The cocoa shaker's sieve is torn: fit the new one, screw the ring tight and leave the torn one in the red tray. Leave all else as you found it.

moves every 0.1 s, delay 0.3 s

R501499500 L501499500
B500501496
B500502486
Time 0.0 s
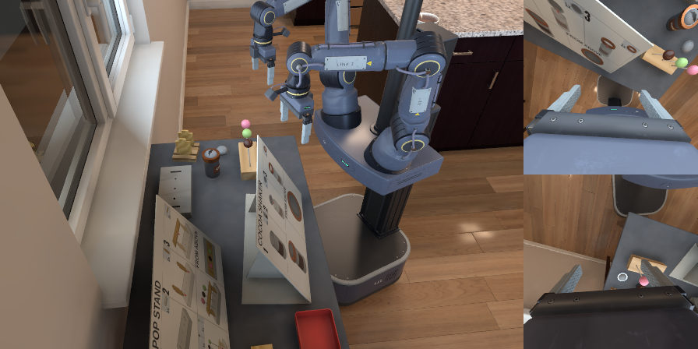C544 R500702591500600500546500411110e564626633 L524691494500600500454500589110e602626488

B499504472
B499506458
B499509446
B500510437
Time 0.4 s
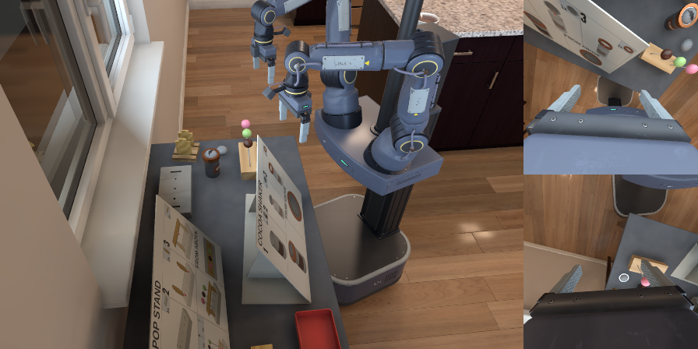C544 R501702593500600500543500410110e565626633 L522691495500600500457500590110e600626488

B500511431
L501500500 B499511426
B499511424
B499512425
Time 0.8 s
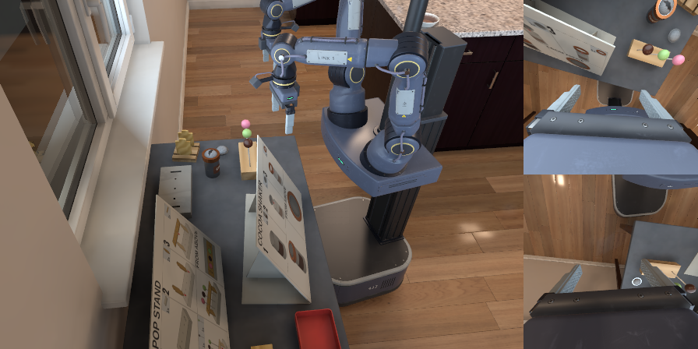C544 R509702607500600500528500404110e578626636 L514691507500600500472500596110e591626487

B499511431
B499510437
B500508448
B500506460
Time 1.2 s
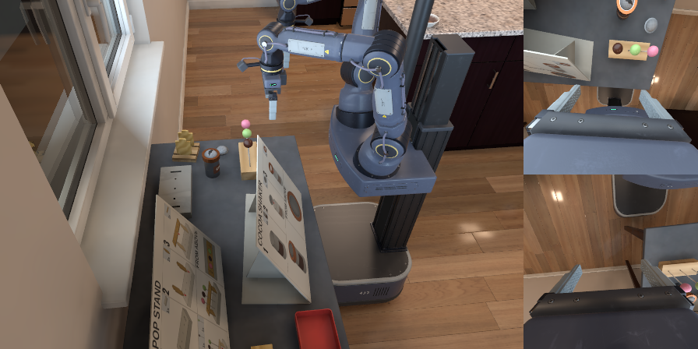C544 R523702624500600500506500400110e596626637 L506691525500600500494500600110e577626489

B499504474
B499502489
hold
hold
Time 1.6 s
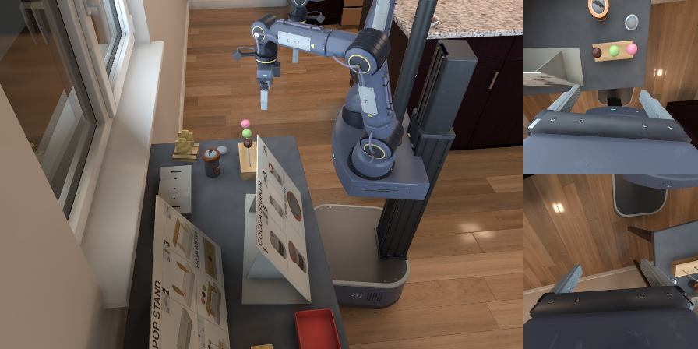C544 R534702632500600500492500400110e609626635 L502691538500600500508500600110e566626492

hold
hold
hold
L497502498500503500500
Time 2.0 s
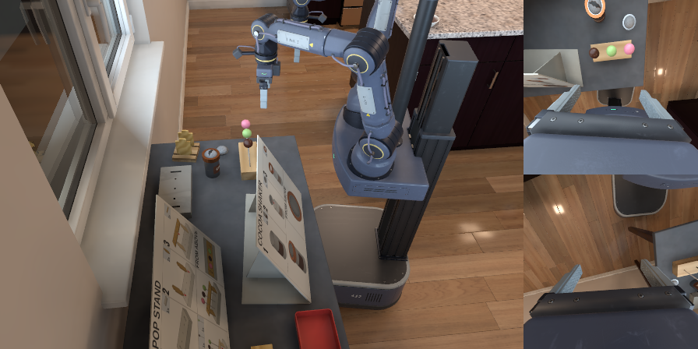C544 R535702633500600500491500400110e611626635 L502691539500600500509500600110e565626492

L491505497500507500500
L483511495500513500500
L475516493500519500500
L468521491500524500500
L463526490500529500500
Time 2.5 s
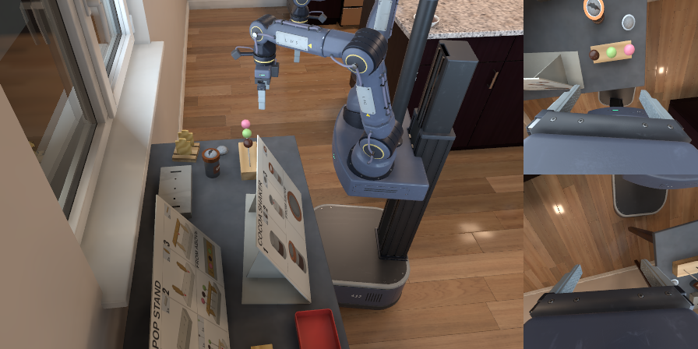C544 R535702633500600500491500400110e611626635 L501692538501600500514500599110e564627493

L461529489500531501500
L461531489500531501491
L462532490501529501500
L463534490500528500484
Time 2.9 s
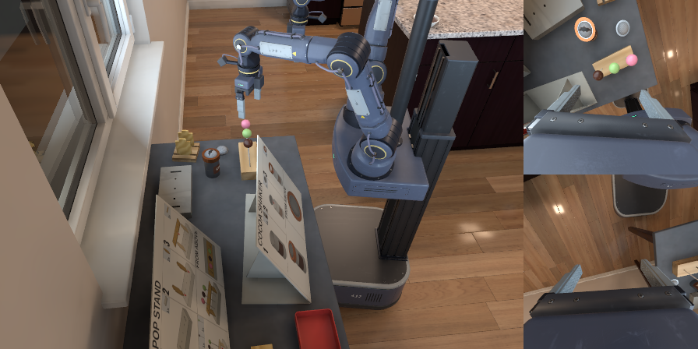C544 R535702633500600500491500400110e611626635 L488701535501600500546500589110e554631495

L464535490500528501500
L466535490500527501494
L471531491500524501500
L476526493500520501500
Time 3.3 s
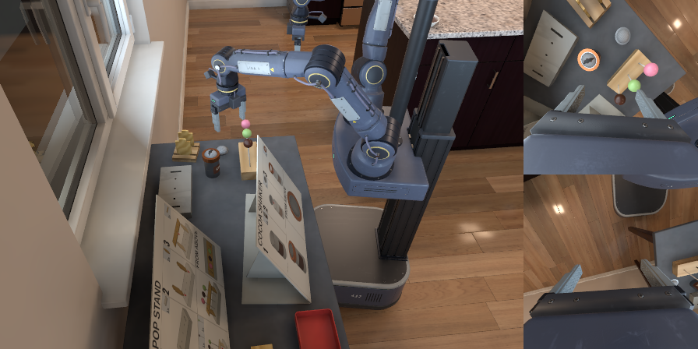C544 R535702633500600500491500400110e611626635 L471714530501600500579499561094e539641496

L484517496500513501500
L491510497500508500500
L496504498500504500500
hold
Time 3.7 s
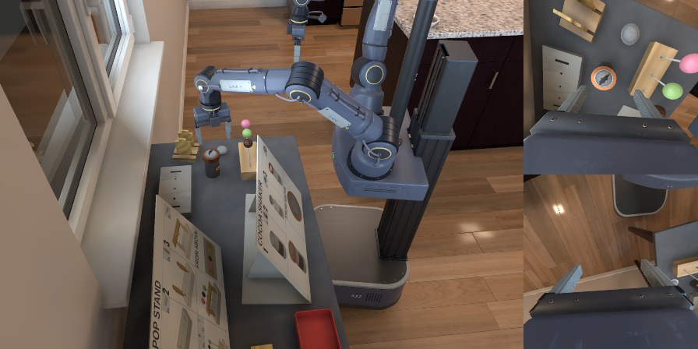C544 R535702633500600500491500400110e611626635 L458728527501600500595499530088e528652497

hold
hold
hold
hold
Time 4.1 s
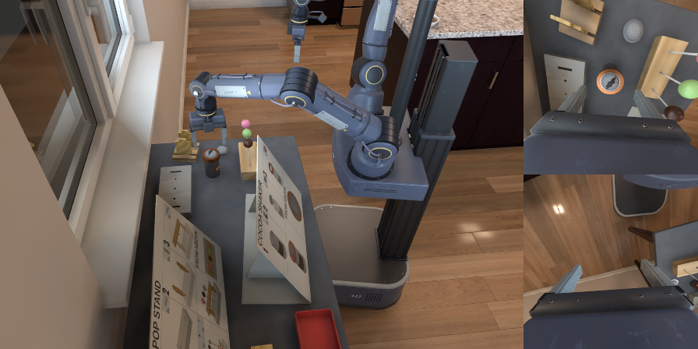C544 R535702633500600500491500400110e611626635 L455731526501600499597499522088e525655497

L502498500
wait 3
L501504500
L500509501500500500493
L500517500
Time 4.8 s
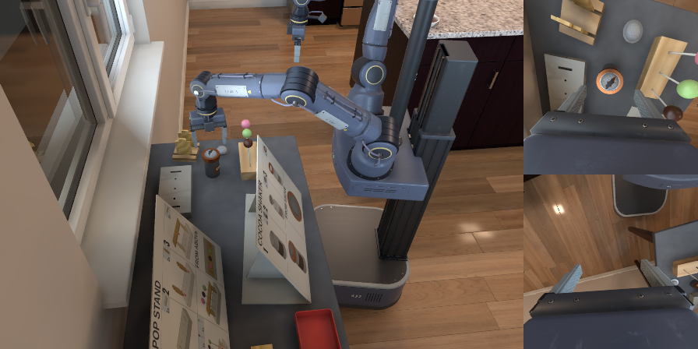C544 R535702633500600500491500400110e611626635 L455731526501600499597500523088e526655497

L500523500501500500484
L501525500
L501520500500500501500
L501513500
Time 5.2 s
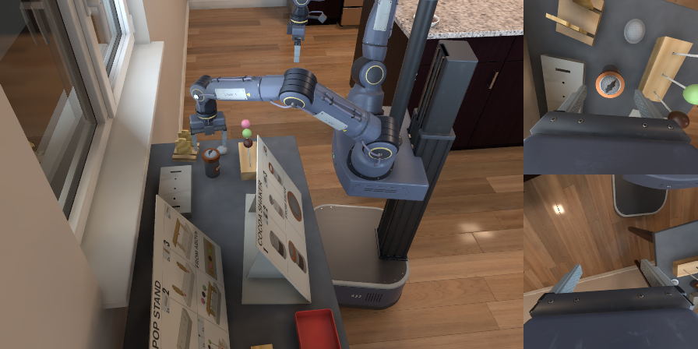C544 R535702633500600500491500400110e611626635 L455736526501600499597499523088e525656497

L501508500
hold
hold
L501499499500500500460
